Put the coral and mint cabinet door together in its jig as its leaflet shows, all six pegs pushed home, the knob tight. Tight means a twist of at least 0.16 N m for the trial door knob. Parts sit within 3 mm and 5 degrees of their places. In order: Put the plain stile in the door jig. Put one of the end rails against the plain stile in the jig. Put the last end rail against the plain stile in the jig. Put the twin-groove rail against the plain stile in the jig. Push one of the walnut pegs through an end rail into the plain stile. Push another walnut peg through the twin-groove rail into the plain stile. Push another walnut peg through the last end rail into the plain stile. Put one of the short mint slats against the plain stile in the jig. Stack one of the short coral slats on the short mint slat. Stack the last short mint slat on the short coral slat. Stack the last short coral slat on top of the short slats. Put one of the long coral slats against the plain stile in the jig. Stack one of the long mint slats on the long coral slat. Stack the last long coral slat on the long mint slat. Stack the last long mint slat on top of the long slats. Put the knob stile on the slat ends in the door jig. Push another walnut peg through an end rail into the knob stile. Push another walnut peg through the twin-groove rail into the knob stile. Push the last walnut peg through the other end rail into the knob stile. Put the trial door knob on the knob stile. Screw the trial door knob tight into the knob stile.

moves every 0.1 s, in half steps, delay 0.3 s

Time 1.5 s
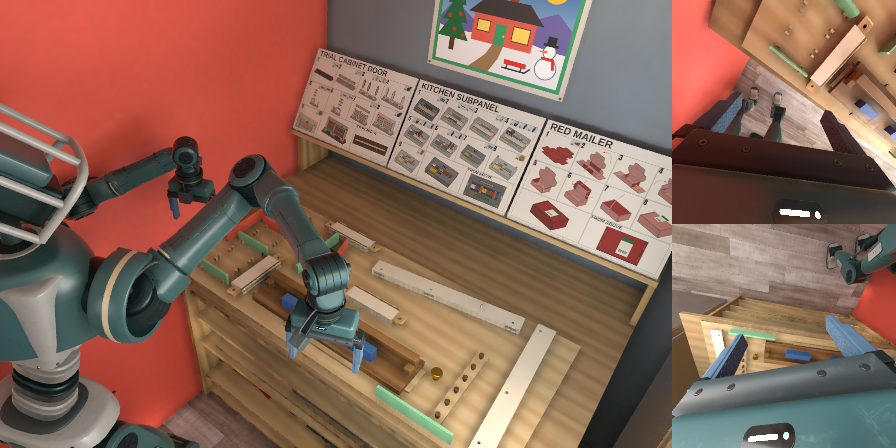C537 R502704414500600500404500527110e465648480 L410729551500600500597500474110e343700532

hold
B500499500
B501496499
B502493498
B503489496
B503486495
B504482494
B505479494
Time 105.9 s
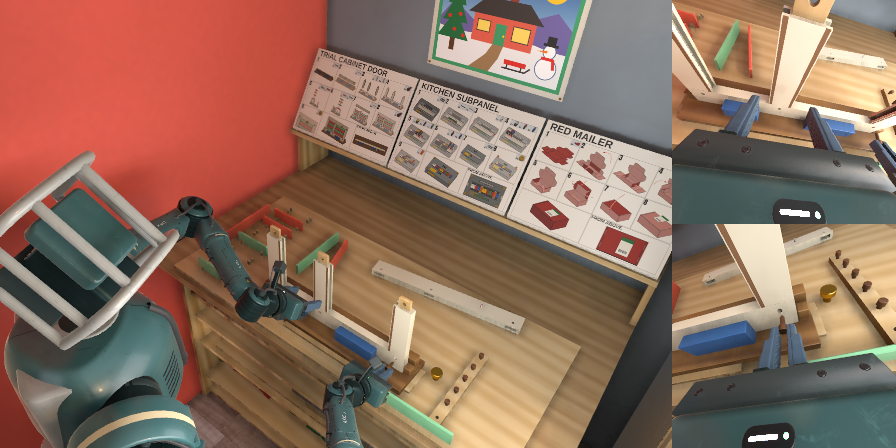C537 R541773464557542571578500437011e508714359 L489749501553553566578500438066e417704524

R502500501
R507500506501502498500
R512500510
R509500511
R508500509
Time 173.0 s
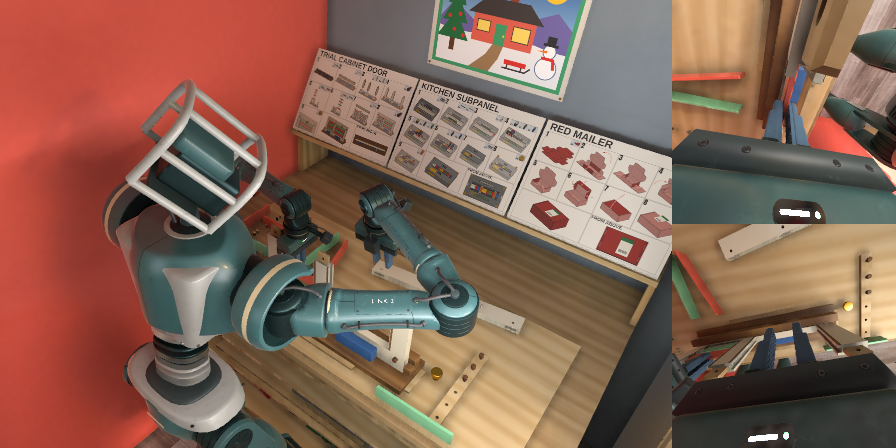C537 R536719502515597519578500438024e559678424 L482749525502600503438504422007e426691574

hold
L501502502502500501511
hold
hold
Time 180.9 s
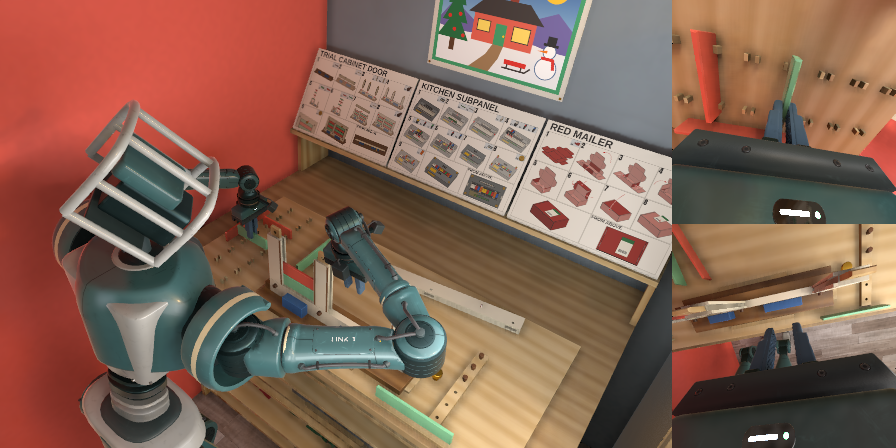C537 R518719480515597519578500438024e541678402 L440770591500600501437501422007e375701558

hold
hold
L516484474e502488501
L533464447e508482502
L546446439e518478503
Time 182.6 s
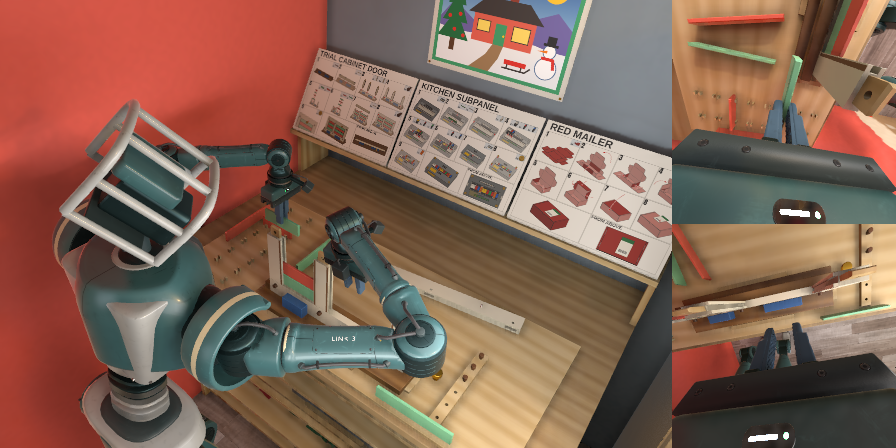C537 R519719480515597519578500438024e541678402 L471730557499600500437500422007e399684556

L549454429499500498500
L542462429
L532472436
L518486460e524484484
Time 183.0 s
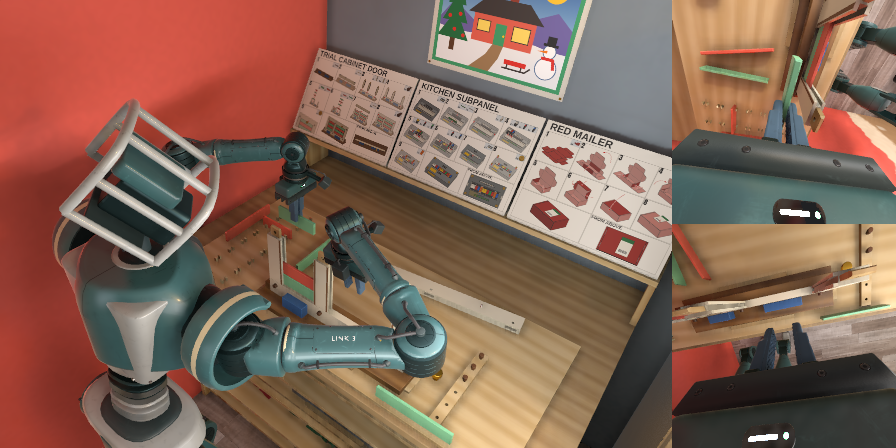C537 R519719480515597519578500438024e541678402 L482718542499600500437500422007e411678550

hold
L500500500
hold
L497500497
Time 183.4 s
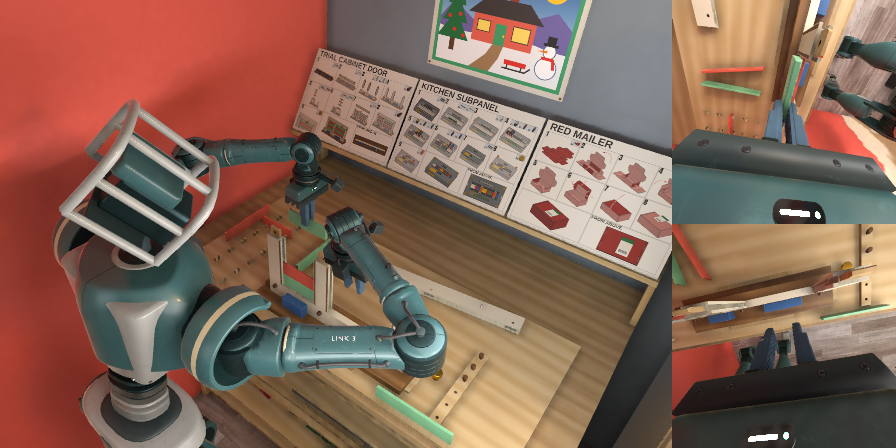C537 R519719480515597519578500438024e541678402 L488713531500600500437500422007e416675546

L483504480499500502500
L469508465
L472520469499500502500
L482530482
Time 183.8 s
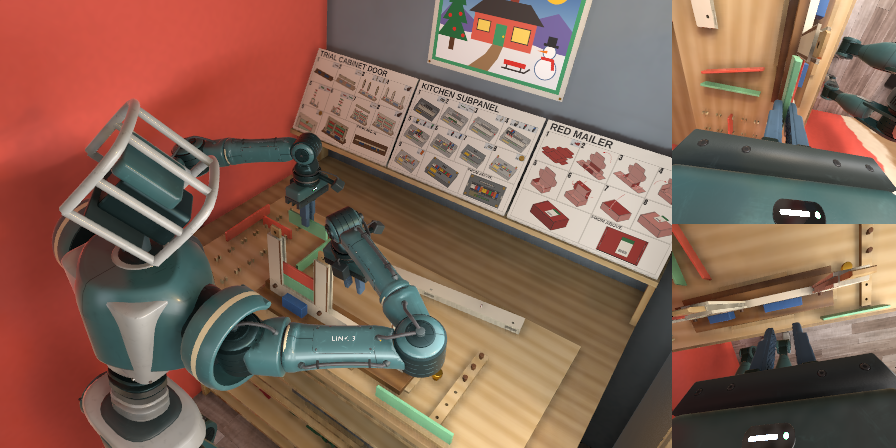C537 R519719480515597519578500438024e541678402 L487714531500600500437500422007e415675547

L494536492
L499534498
L500528500
L499522502
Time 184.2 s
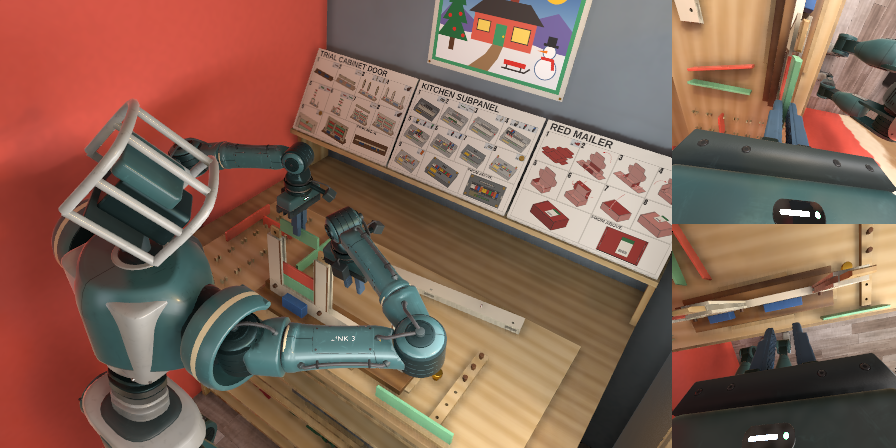C537 R519719480515597519578500438024e541678402 L482719525499600500437499422007e413679549

L500520500
L500516500
L502510501
hold
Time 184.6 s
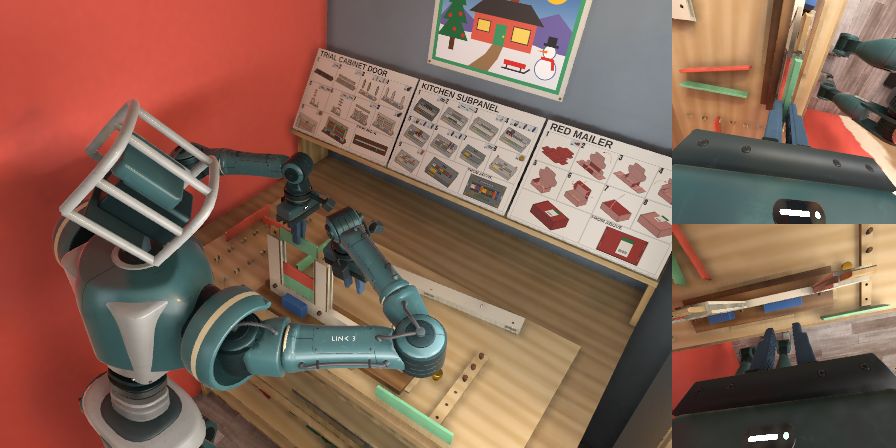C537 R519719480515597519578500438024e541678402 L482725525499600500437499422007e413682549

L500500500
hold
L500504500
L500524500
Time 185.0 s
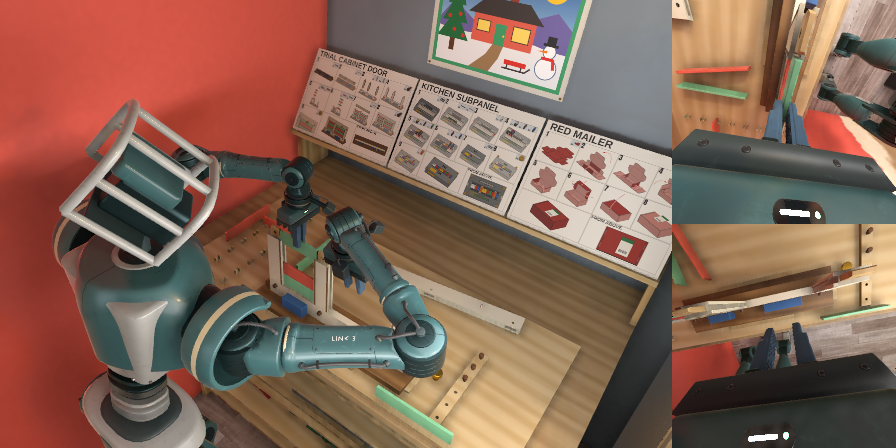C537 R519719480515597519578500438024e541678402 L482726525499600500437499422007e413682549

L500546500
L500558500e495522503
L500558500
L500544500
L500532500
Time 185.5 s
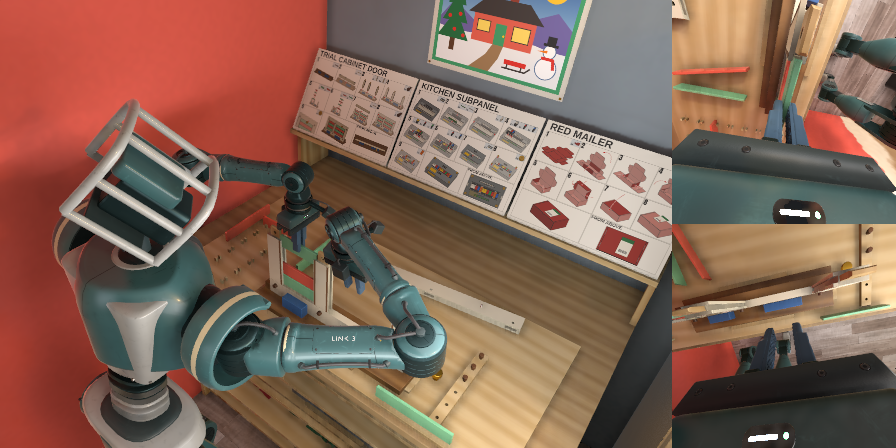C537 R518719480515597519578500438024e541678402 L482733525499600500437499422007e412686550

L500522500
L500518500
L500510500
hold
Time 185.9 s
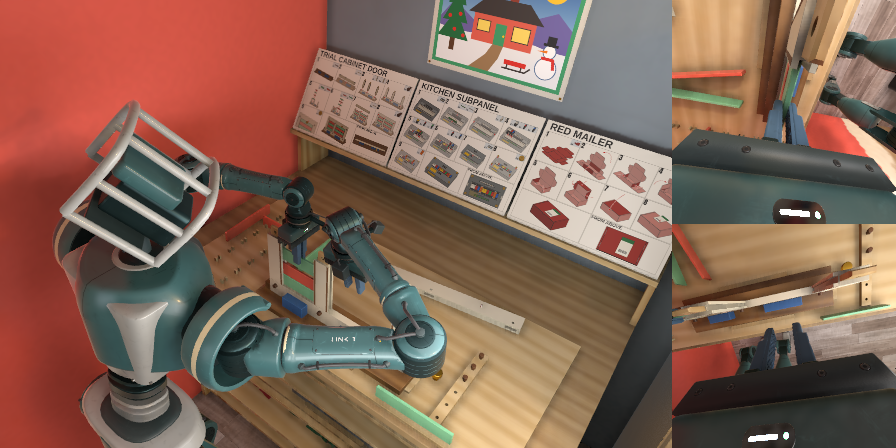C537 R518719480515597519578500438024e541678402 L482742525499600500438499422007e412690550

hold
L500500500500500500511
hold
hold
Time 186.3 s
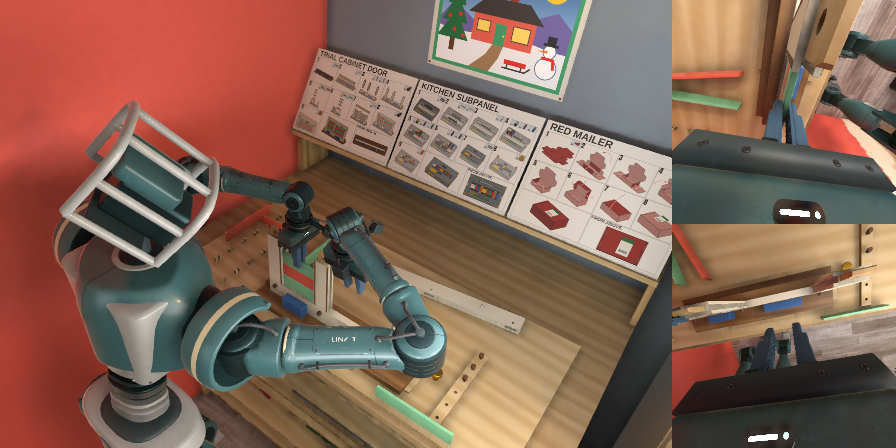C537 R518719480515597519578500438024e541678402 L482743525499600500438499422007e412690550

hold
L500486500
L500460500
L500436500500500500508
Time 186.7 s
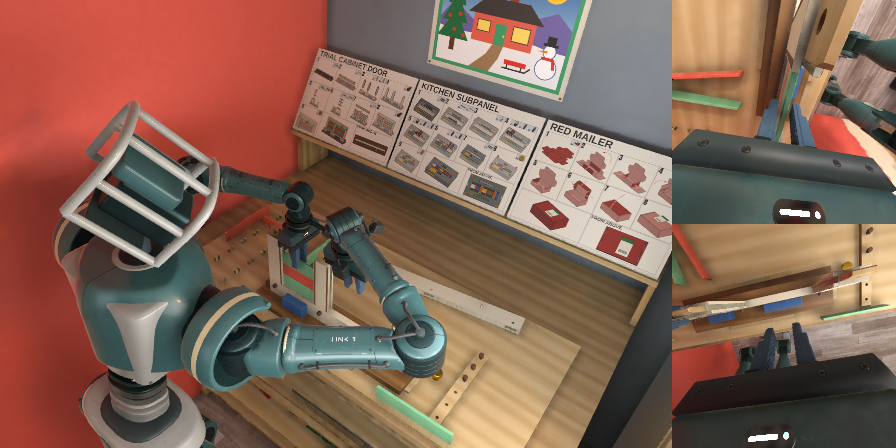C537 R518719480515597519578500438024e541678402 L482743525499600500438499422018e412690550

L500426500
L500428500
L500436500
L500456500
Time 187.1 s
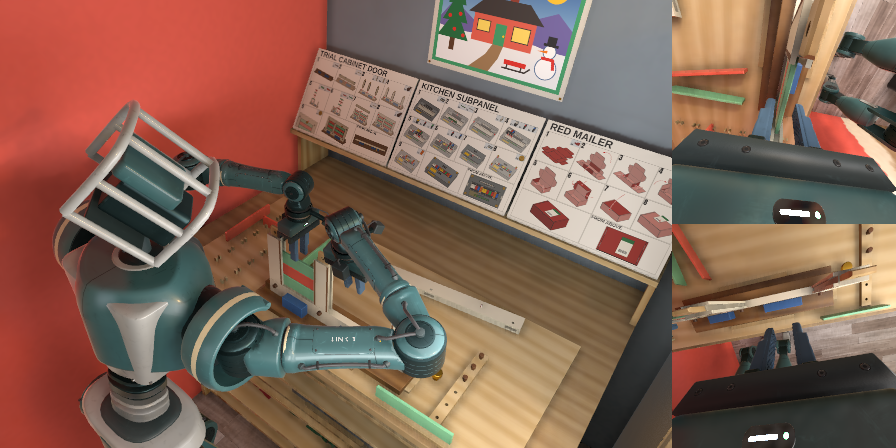C537 R518719480515597519578500438024e541678402 L482732525499600500438499422026e412685550

L500478500
hold
hold
hold
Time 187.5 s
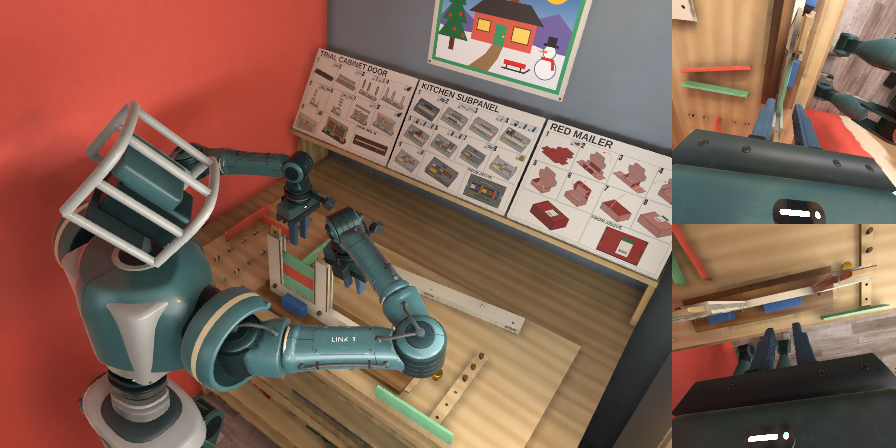C537 R518719480515597519578500438024e541678402 L482722525499600500437499422026e413680549

B505500500
B517500500
B533501500
B545502500
B548502501
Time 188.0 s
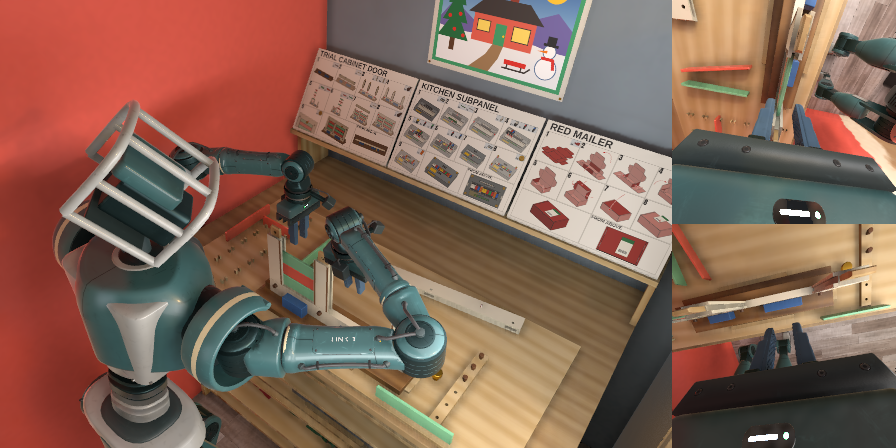C537 R520719482516597520578500438024e543678404 L483721527499600500437500422026e415680551

B540501501
B525500500
hold
L497498495
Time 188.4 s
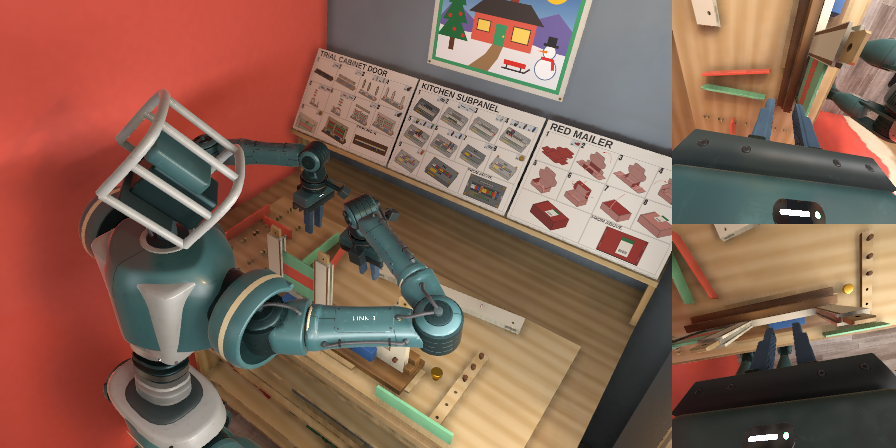C537 R531720497515597519578500438024e554678420 L494722542499600500438499422026e426680566

hold
hold
hold
hold
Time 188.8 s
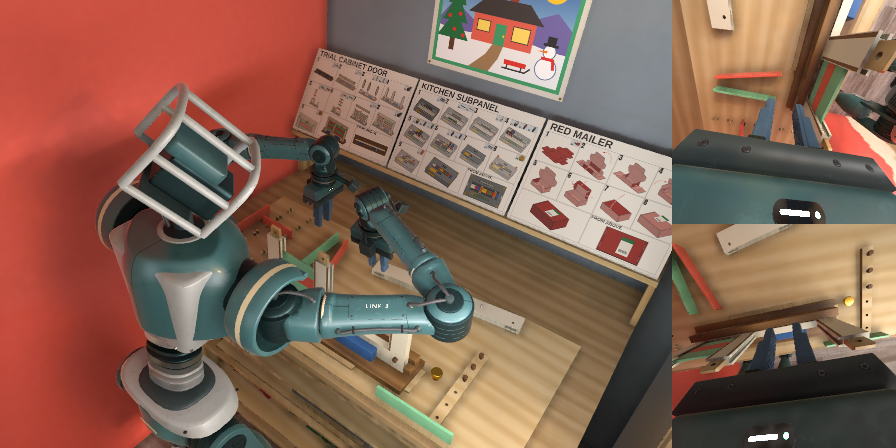C537 R533719499515597519578500438024e555678421 L496722544499600500438499422026e428680568

hold
L486518527
L471536554
L460546569
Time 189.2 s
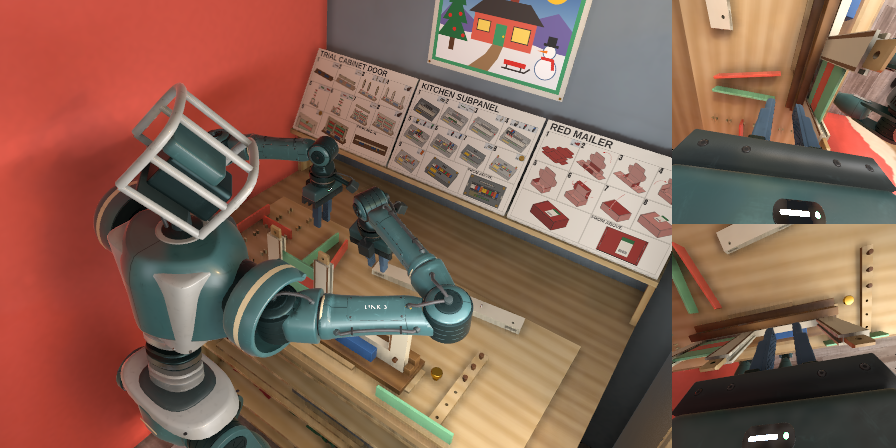C537 R533719499515597519578500438024e555678421 L496722544499600500438499422026e427681568

L459548573
L458550575
L460550576
L460550576501500498500
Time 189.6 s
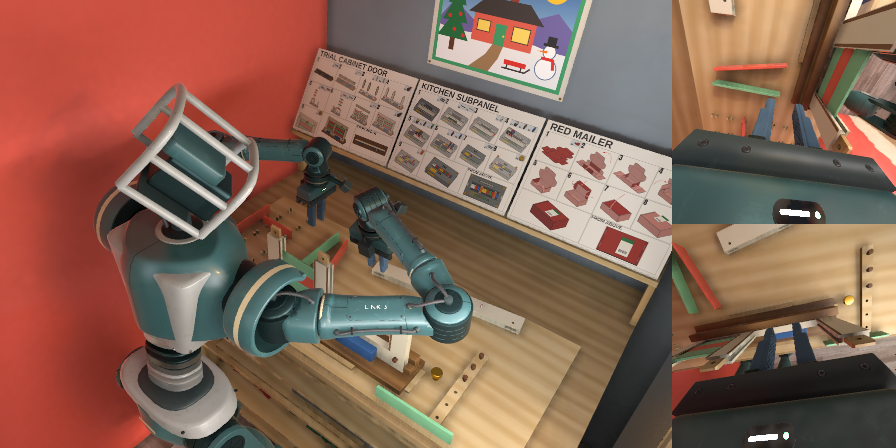C537 R533719499515597519578500438024e555678421 L489731557499600500438499422026e417686573

L458550575e448518512
L458550575e453512509
L458550575
L458550575
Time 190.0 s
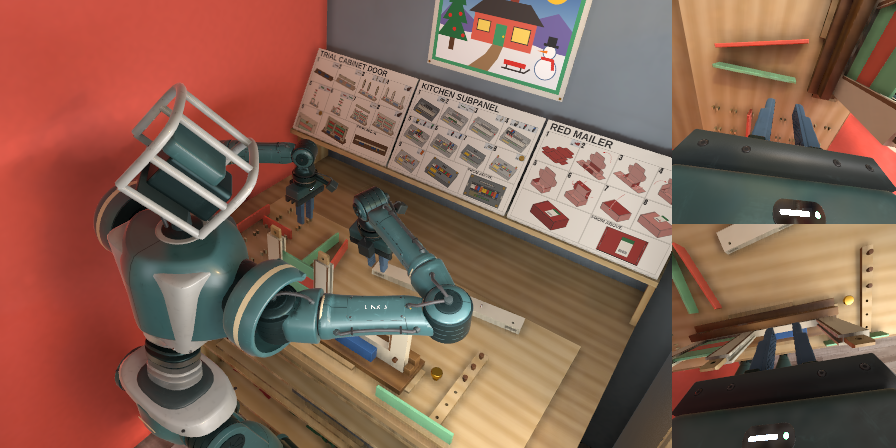C537 R533719499515597519578500438024e555678421 L482740571500600500437499422026e406691576

L458550575
L458550575
L458550577
L458550577502500499500
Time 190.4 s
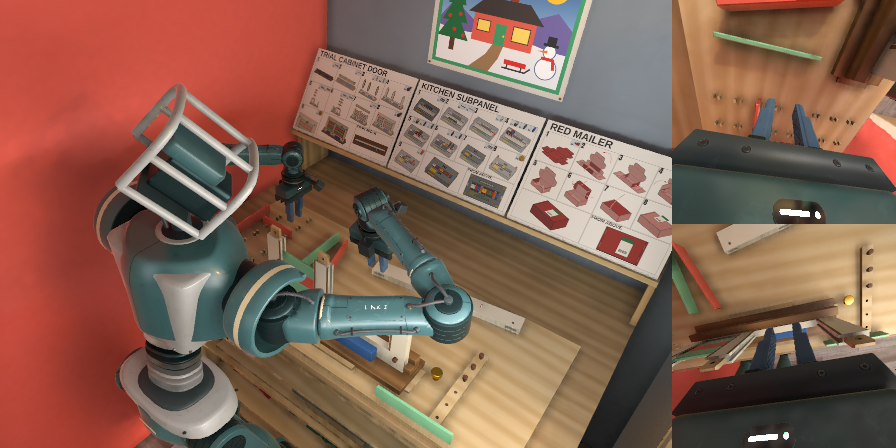C537 R533719499515597519578500438024e555678421 L473751588500600499438499422026e398695577

L458548575
L463544566
L470538558
L481522534
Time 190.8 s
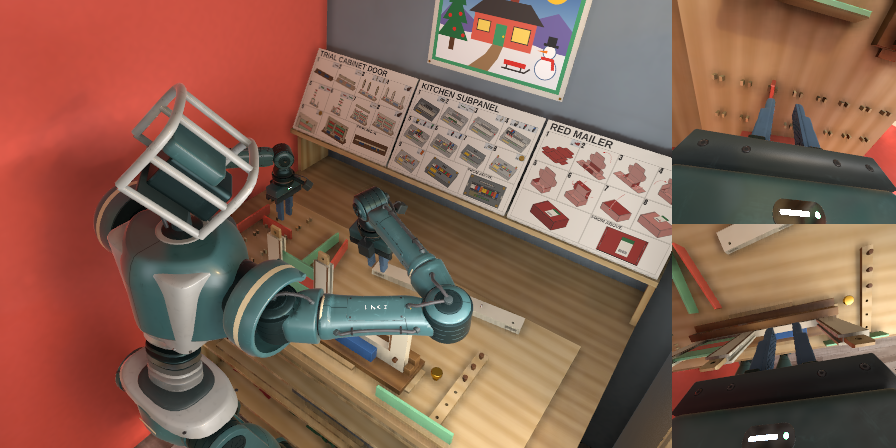C537 R533719499515597519578500438024e555678421 L464762604500600500437500422026e394700577

L495506511
hold
hold
L500500500
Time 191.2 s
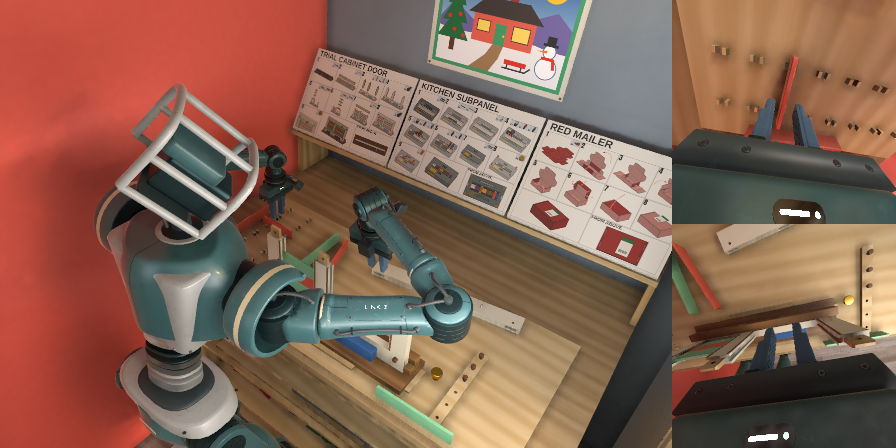C537 R533719499515597519578500438024e555678421 L458769614500600500437500422026e395702576

hold
L498512499e502498501
L497536497
L497552495499498502500
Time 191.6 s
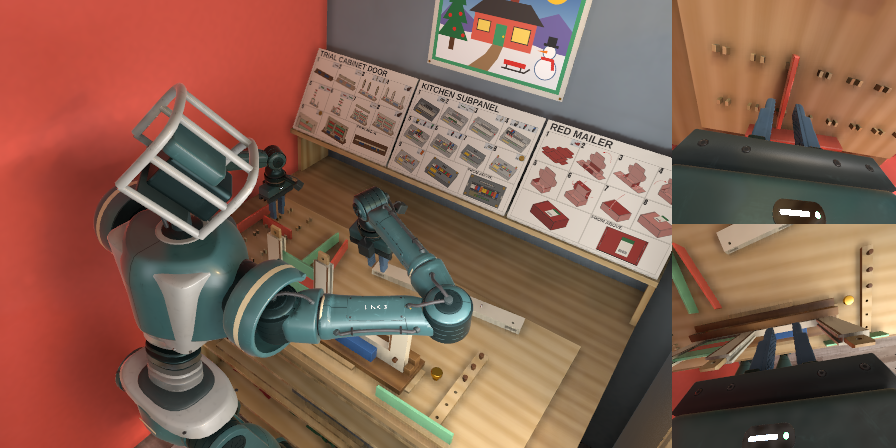C537 R533719499515597519578500438024e555678421 L458769614500600500437500422026e395702576

L497554495
L501538498
hold
L500502500
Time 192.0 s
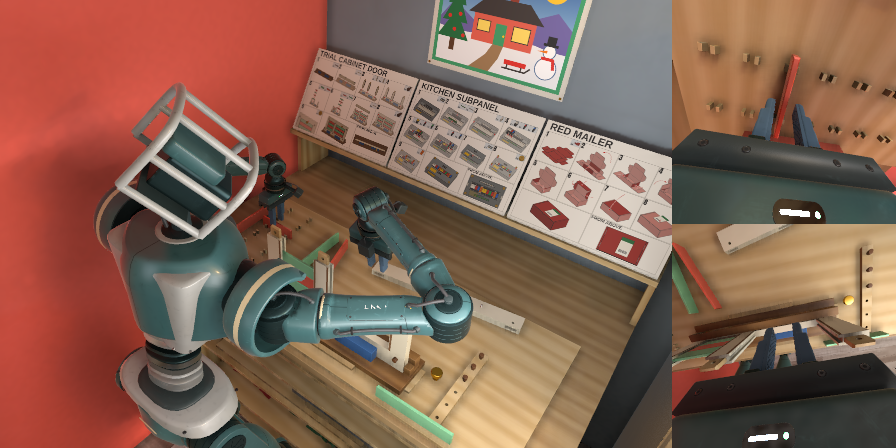C537 R533719499515597519578500438024e555678421 L458778613499600500438499421026e396705576

hold
L499500502500500500474
hold
hold
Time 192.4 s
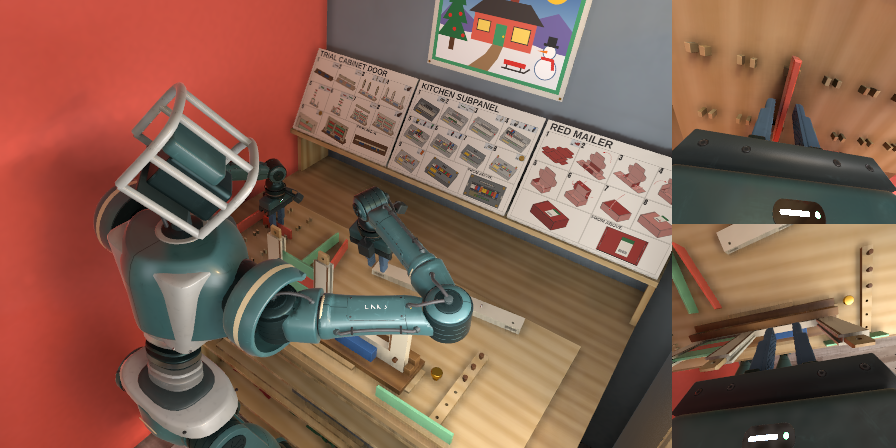C537 R533719499515597519578500438024e555678421 L458780613499600500438499421026e397706575

hold
hold
hold
L501494498
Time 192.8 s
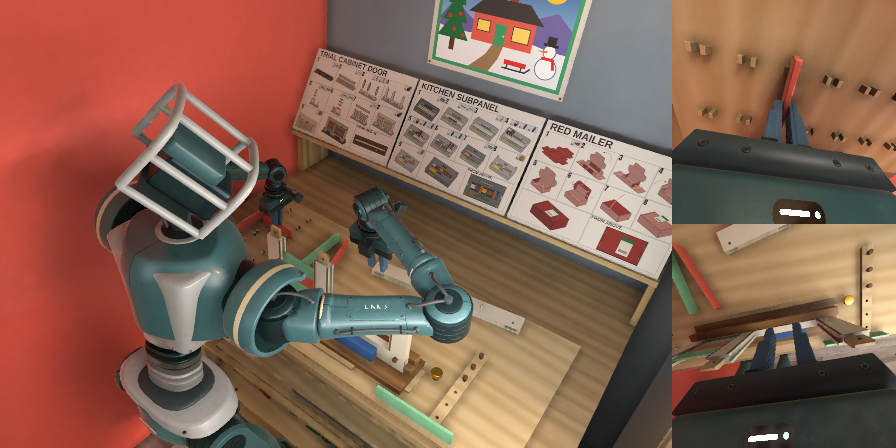C537 R533719499515597519578500438024e555678421 L458780613499600500438499421007e397706575

L500484500
L500470500
L500460500
L500452500
L498448499500500500500
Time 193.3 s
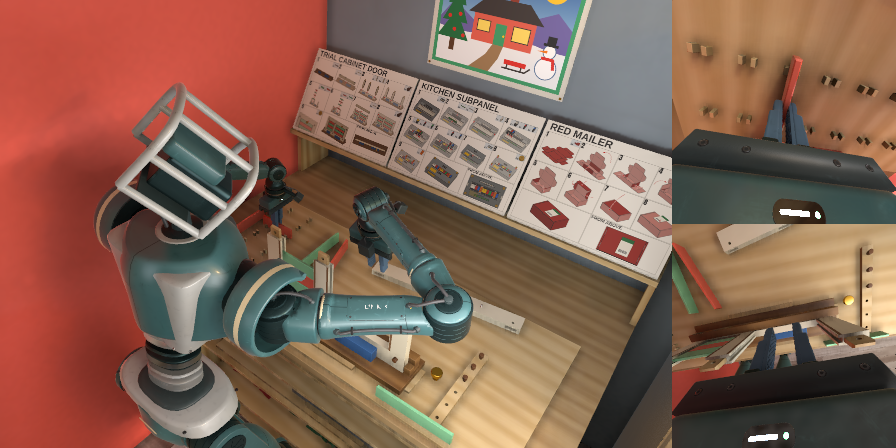C537 R533719499515597519578500438024e555678421 L458777613499600500438499421007e396705576

L500458500
L500480500
hold
hold
